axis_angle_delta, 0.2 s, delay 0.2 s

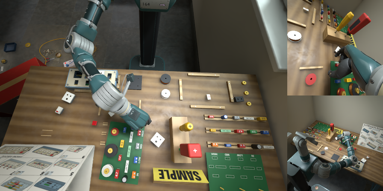R 627 -18 81, 0 0 -100, 46 89 0, 39, tips 15 10 125, 15 83 126, 6 44 74, -10 40 66, -22 39 59. Base. Camera 719 0 667, -33 -1 -95, -6 100 1

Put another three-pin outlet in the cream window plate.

position: 7.0 7.3 -0.2; rotation: 0.01 -0.04 -1.00 8.9; gripper: 3.9; thumb: 0.0 0.0 0.0; index: 0.0 0.0 0.0; middle: 0.0 0.0 -0.1; ring: 0.0 0.0 0.0; little: 0.0 0.0 0.0
base: 0.0 0.0 0.0
